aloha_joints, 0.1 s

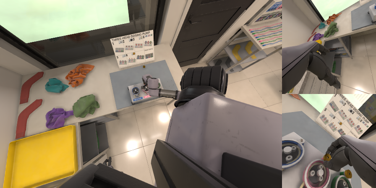R joints -34 17 110 -21 -59 72, 265 -423 915, 0 1 -100, 62 -78 0, 19, tips 15 30 124, 22 65 125, 5 63 125, -12 43 56, -28 40 51. L joints -39 2 143 13 -69 -19, 249 240 1022, 0 1 -100, -94 34 0, 96, tips 15 12 123, 26 -105 124, 5 -106 125, -16 -106 122, -40 -102 103. Torso joints 647. Base. Camera 177 -49 1732, 10 -30 -95, -94 -33 0
[-0.688, 0.039, 2.501, 0.229, -1.201, -0.331, 1.00, 0.015, 0.012, 0.123, 0.026, -0.105, 0.124, 0.005, -0.106, 0.125, -0.016, -0.106, 0.122, -0.040, -0.102, 0.103, -0.589, 0.302, 1.922, -0.368, -1.031, 1.255, 0.20, 0.015, 0.030, 0.124, 0.022, 0.065, 0.125, 0.005, 0.063, 0.125, -0.012, 0.043, 0.056, -0.028, 0.040, 0.051, 0.647, 0.000, 0.000, 0.000]

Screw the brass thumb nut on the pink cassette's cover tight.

[-0.687, 0.041, 2.501, 0.231, -1.201, -0.329, 1.00, 0.015, 0.012, 0.123, 0.026, -0.105, 0.124, 0.005, -0.106, 0.125, -0.016, -0.106, 0.122, -0.040, -0.102, 0.103, -0.435, 0.177, 1.854, -0.492, -1.373, 1.567, 0.06, 0.015, 0.031, 0.124, 0.022, 0.064, 0.124, 0.005, 0.062, 0.124, -0.012, 0.042, 0.056, -0.027, 0.040, 0.051, 0.647, 0.000, 0.000, 0.000]
